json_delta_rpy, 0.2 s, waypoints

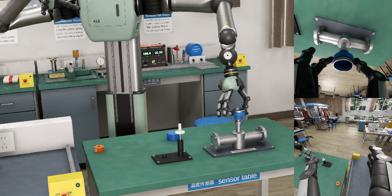R 508 -77 1427, 68 67 -29, 71 -70 7, 126, tips 0 -75 145, 23 74 147, 0 74 147, -23 74 147. L 463 654 967, 25 17 -95, -59 81 -1, 50, tips 0 36 145, 23 -77 145, 0 -31 146, -23 -77 145. Base. Camera 2204 686 1437, -95 -23 -23, -22 97 -5

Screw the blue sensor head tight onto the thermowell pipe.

{"right": {"position": {"x": 0.1, "y": 0.0, "z": 0.1}, "rotation": {"roll": 0.0, "pitch": -0.1, "yaw": 0.0}}, "left": {"position": {"x": -0.9, "y": -1.6, "z": -1.9}, "rotation": {"roll": -0.2, "pitch": 0.3, "yaw": -2.1}, "grip": 0.27, "thumb": {"thumb_x": 0.0, "thumb_y": -23.5, "thumb_z": -5.8}, "middle": {"middle_x": 0.0, "middle_y": 31.9, "middle_z": -11.1}, "ring": {"ring_x": 0.0, "ring_y": 0.0, "ring_z": -0.1}}}
